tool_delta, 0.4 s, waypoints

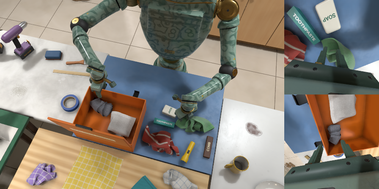R -238 1152 651, -3 100 1, -27 0 -96, 59. L 207 1296 551, 0 100 1, 88 0 48, 29. Base. Camera 1368, -2 88 48, 100 2 0

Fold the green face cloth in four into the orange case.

R500500500 L501496519501499466514 B500500500
